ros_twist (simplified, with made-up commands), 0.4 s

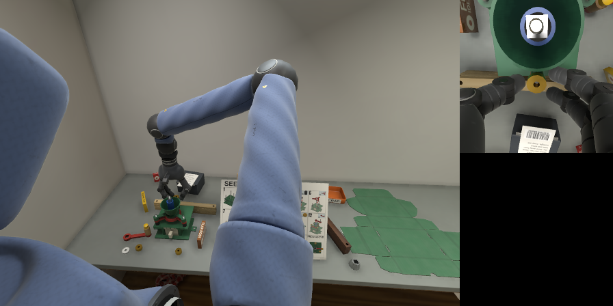R 688 141 136, 0 0 -100, -5 100 0, 29, tips 0 -26 176, 15 25 178, -15 25 178. Base. Camera 10 -239 798, 84 16 -51, 19 -98 -1

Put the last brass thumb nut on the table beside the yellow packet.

twist: {linear: {x: 0.001, y: 0.000, z: -0.001}, angular: {x: 0.00, y: 0.00, z: 0.00}}
gripper: {position: 0.020}
thumb: {thumb_x: 0.000, thumb_y: 0.009, thumb_z: -0.001}
index: {index_x: 0.000, index_y: -0.011, index_z: 0.000}
middle: {middle_x: 0.000, middle_y: -0.012, middle_z: 0.001}
cmd_vel: {linear: {x: 0.000, y: 0.000}, angular: {z: 0.000}}
